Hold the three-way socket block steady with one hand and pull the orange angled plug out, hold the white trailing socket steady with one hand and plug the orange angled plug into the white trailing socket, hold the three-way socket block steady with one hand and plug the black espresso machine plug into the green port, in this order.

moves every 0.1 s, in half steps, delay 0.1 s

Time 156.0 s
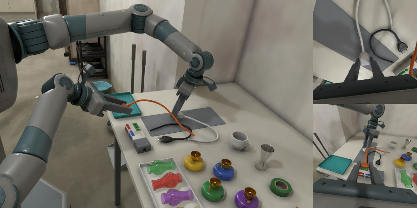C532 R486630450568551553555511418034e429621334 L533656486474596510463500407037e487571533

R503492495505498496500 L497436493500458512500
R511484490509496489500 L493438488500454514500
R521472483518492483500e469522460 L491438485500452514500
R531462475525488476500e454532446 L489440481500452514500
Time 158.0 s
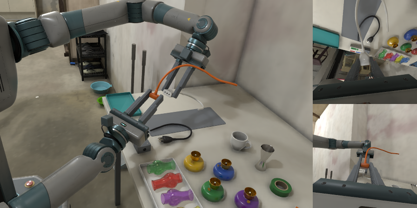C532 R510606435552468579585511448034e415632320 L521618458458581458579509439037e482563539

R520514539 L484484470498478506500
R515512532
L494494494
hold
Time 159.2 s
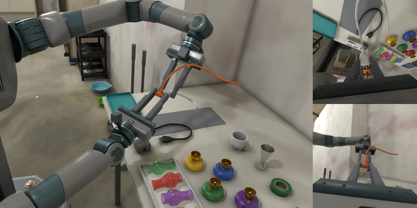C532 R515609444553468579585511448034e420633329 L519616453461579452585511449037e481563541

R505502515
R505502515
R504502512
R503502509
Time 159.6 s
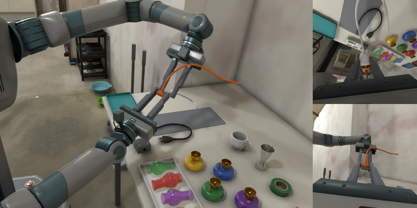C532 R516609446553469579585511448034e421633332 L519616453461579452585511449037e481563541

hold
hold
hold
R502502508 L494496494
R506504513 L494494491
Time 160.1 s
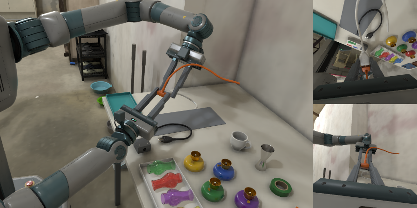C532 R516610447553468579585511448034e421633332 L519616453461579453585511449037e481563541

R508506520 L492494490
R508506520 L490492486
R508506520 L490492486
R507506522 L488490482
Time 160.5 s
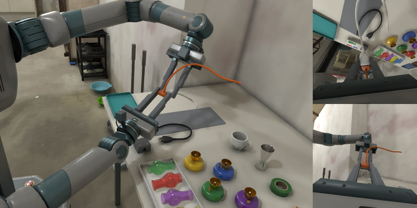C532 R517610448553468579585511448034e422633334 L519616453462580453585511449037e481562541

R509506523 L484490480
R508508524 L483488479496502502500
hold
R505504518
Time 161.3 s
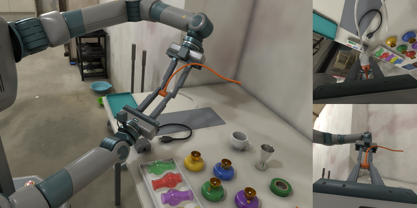C532 R518611449553467579585511448034e422634335 L519616453462580454585512449037e481562540

hold
R495494497
hold
hold
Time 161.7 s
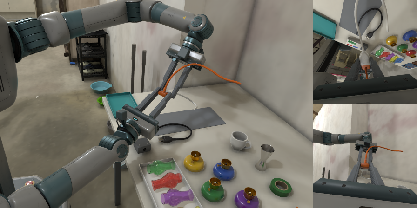C532 R517611449553469579584511448034e422633335 L519616453461579453585512449037e481563541

R497496498 L499498502
R497496501501500498520 L497498501
hold
L497496498
hold
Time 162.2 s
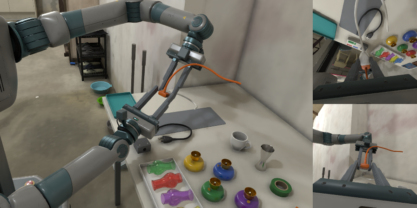C532 R517611449553469579584511448054e422633335 L519616453461579453585512449037e481563541

R497498498
R492494490
R485490478 L498498503501500498500
R476480460 L506506523503500495500
R467472445499500502503 L514516548508500491500
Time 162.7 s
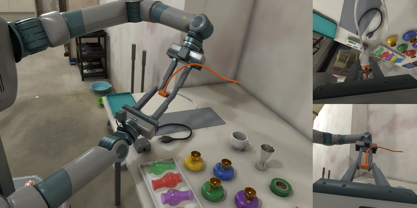C532 R517610448553469579584511448054e422633334 L519616453461579453585511449037e481563541

R466474442493506503500 L527532580512502486500
R472480451486510507503 L536546605515502484500e479512529
R482494469478518512500 L541556620518502480500e476516532
R492504483470522516503 L544562627519502482500e474518533
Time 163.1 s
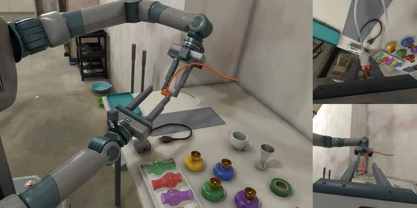C532 R513607440555472578583511445058e417634326 L523620463465583457585509449037e478564544

R497512491466524519500 L542568626520502480500e477524531
R500516493462524521504 L541574623520502480500e480524527
R499520494460520524500 L541578620519502479500e480524527
R496520495457514525503 L540580617518502480500
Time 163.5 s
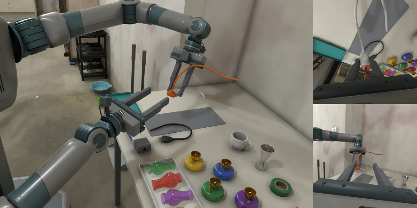C532 R512609438566491574575508434065e414641328 L530631482474590465586505448037e474568550

R493522496456504524500 L538584613517502482500
R491524496457494522503 L534588601515502484500
R489528498456484519500 L526590577513502487500
R487528498457478517500 L516588549
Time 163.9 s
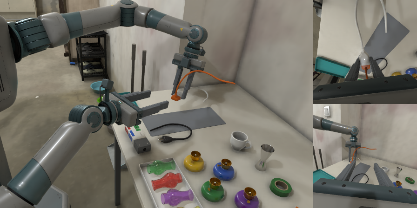C532 R512612438569516570571501430071e419632326 L536644500482595474585502448037e471572554

R486528500461470515500 L507580526
R483528501464466515500 L501566513502500497500
R484528499466462511500 L498546503
R483530496470460509503 L497526501
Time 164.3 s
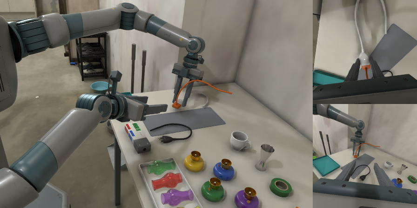C532 R510617438557537573580494441071e425610320 L538658506485596477585501447037e471575554

R483530496471458507500 L497512501
R482534498474456507500 L497504501501500498521
R481534500476454508500
R481538500476452508500 L497496501500500500500
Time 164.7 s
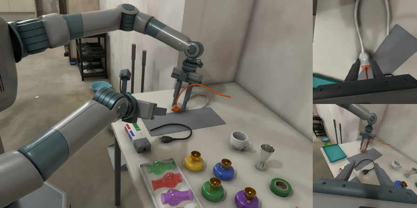C532 R508623438539552576591489461074e429598321 L538662507486596478585500447042e471576554

R482540498478452507500 L497486501
R481544497480452506500 L499472502
R482550495481452507500 L501446506
R481552492481452507500 L502420508
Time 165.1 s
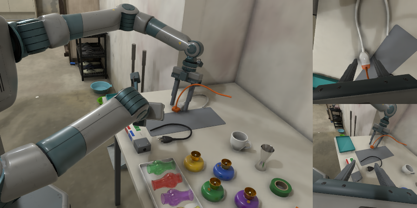C532 R506630438516562576599490487074e433598328 L539661507485596478585501447058e471576554

R481556492483450508500 L498396506
R481558492484450506500 L493382500
R484562492486450507500 L484386487500506500500
R485564490486452507500 L479398470500514500497
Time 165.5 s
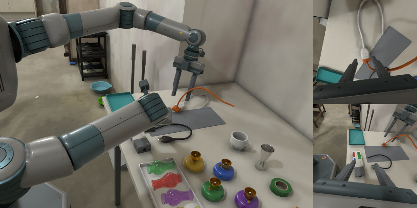C532 R504638436494569572599494514074e437599340 L539647508486596477585500448058e469574556

R488556490487458506500 L470424447502524501500
R488544492491466503500 L466450428502534501500
R490526493 L464470409502542501500
L462484401500546500500
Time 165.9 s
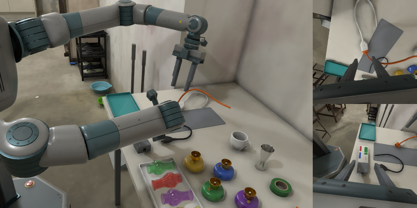C532 R502648435475573563593499537074e441598356 L535634502484596479579500439055e470571554

R495504497497496501500 L465498396499546502500
L469510394499546502500e551476438
L475526388499546502500
L480540384500546500500
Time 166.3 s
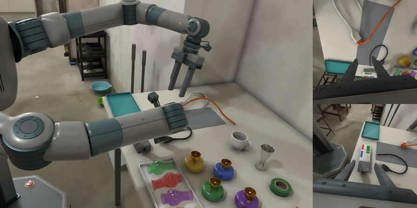C532 R502650435472574561591500542074e442598360 L530633486479596484562501421055e476568548

L484550382500546500500
L487556381500546500500
L488560380500546500500
L489560382500544500500
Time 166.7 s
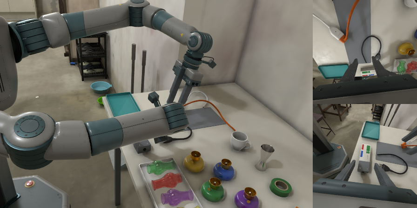C532 R502650435472574561591500542074e442598360 L528640468475596491540502408055e486566535

L490552398498538499500
L492540421498530499500e537510422
L494524451498518499500e523502446
Le513500470
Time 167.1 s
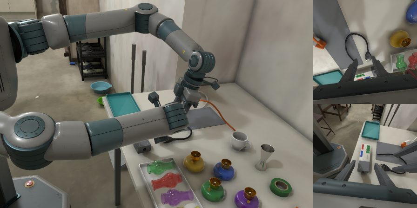C532 R502650435472574561591500542074e442598360 L527649451473596497519502402055e494567520

hold
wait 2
R496498499
hold
R494500501 L497502501
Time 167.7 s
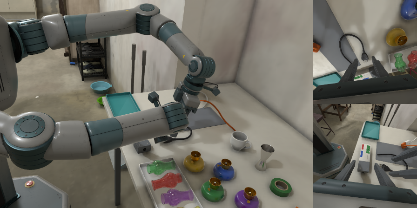C532 R502650435472574561591500542074e442598360 L527651448473596497515501401055e495567517

R494504501 L496508499
R492514504 L493520500
R490524508 L490536501
R490534512 L487546501
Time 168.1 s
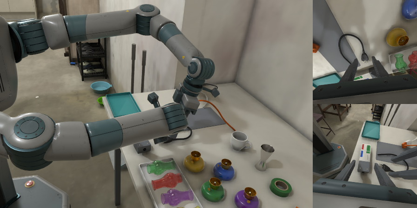C532 R501651435472574561591500542074e442598360 L527653448473596497516501401055e495567517

R487542516 L486550500
R486542517499500497500 L487544498497500501500
R486538517 L488532500
R488528514 L494518498
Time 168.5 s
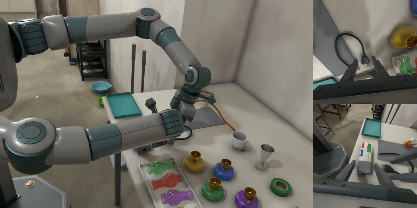C532 R500658438472574561591500542074e441602361 L525660448473596497516501401055e495571517

R491518511 L496508499
hold
hold
R494500501
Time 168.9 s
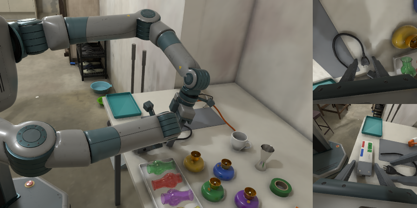C532 R499661439472575561591500542074e441605361 L525662448473596496515500401055e495572517

hold
L496498499501500498460
L496498499501500498460
L497498501501500498460
L498498499500500500500
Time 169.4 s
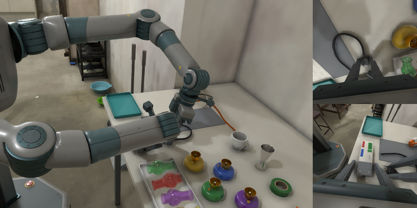C532 R499661440472575561591500542074e441605361 L524662448473596496515501401034e495572517

hold
R498498499500500500460
R498498499500500500460
R497496501500500500460
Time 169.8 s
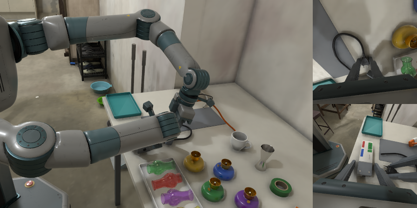C532 R499661439472575561591500542062e441605361 L524662448473596496515501401034e495572517

R496496499500500500490
R496496499500500500490
R496496499500500500490
hold
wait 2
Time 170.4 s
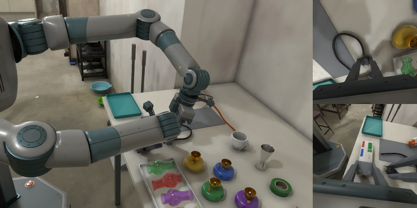C532 R499661440472575560591500542049e441605361 L524662448473596496515501401034e495572517

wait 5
L497486501
L497472501
L497446501
L497424501
L498418499496504495500
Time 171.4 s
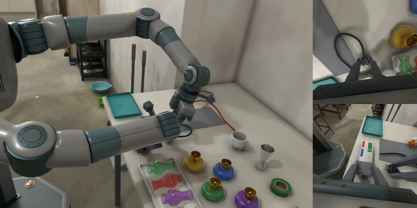C532 R499661440472575560591500542049e441605361 L524658448473596496516500401034e495571518

L500426500490508489500
L503448502484514480500
L506468502479518474500e472494558
L508482503475522469500e467502565
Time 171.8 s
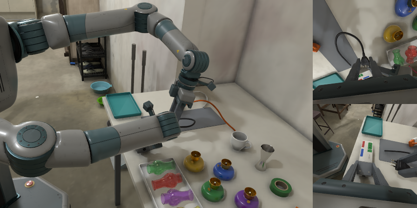C532 R499661440472575560591500542049e441605361 L525648448480598492511494401034e492567522

R496496499 L509486501471522467500
R496490499 L509490501471524464500
R498484499501504498500 L508488498471524464500
R503484499501516498500 L507488500471524464500
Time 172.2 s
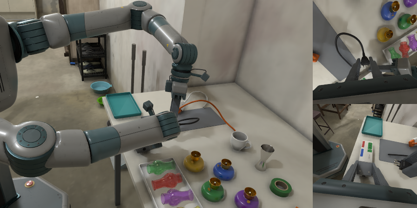C532 R499661440472575560591500542049e441605361 L527646449495598479496479402034e487568533

R509488501500528500500 L506488499470524466500
R512492500502540501500 L507488497470526466500
R514494504502546501500 L504490498470526466500
R515494503503548499500 L504488498471526464500
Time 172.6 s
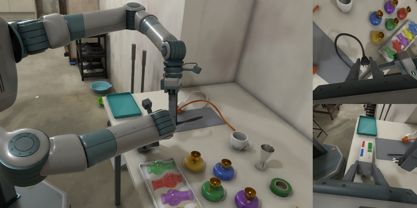C532 R501659440482575563596500528049e440605355 L528645449510593464478466408034e479572544

R515494503503548499500 L504488498473526465500
R515496503503550499500 L502488497473526465500
R516496501503550499500 L502488497473526465500
R518496502503550499500 L501488496471526464500
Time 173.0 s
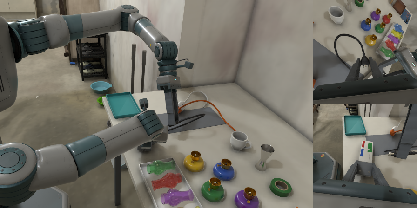C532 R503659441499575566600500501049e437607344 L529643448520583448459459419034e472577554

R517496499500548500500 L501488496472526462500
R517496499500548500500 L501488496472524462500
R516496501500550500500 L501488496472524462500
R516494498503550499500e502468482 L501486496473522461500
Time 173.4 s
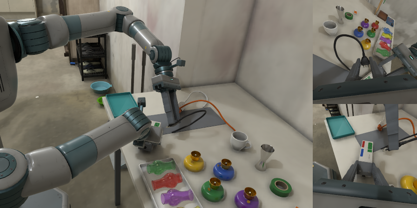C532 R507659441517575564597500475049e435605337 L530642447527570433440458432034e464580560

R516494498503550499500 L501486496474520459500
R514496497503548499500 L502486497475516457500
R514496497503548499500 L502484497479512455500
R514496497501550498500 L504484501483506453500
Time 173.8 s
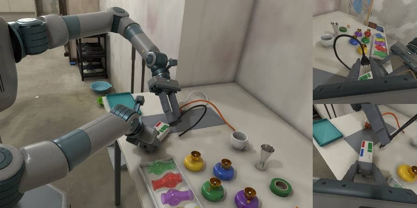C532 R510659440534575557586500450049e435600334 L530640447532553422424464445034e459583565

R514496497501548498500 L503486502486502452500
R511496498500540500500 L505490503491498458500
R508496498502532501500 L503490502495496468500
R507496497502526501500 L499488497496496473500
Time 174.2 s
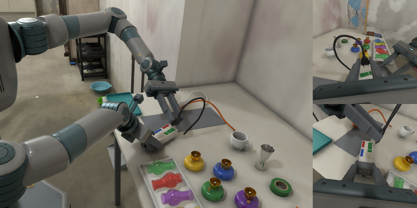C532 R512659440547575547572500430049e436598336 L531639447542539418417480448034e455584567

R505496496501522498500 L496486495498498477500
R505496496501520498500e506506516 L497488498500496478500
R504500498501520498500 L500494500502494475500
R504506498501518498500 L502500501503490471500
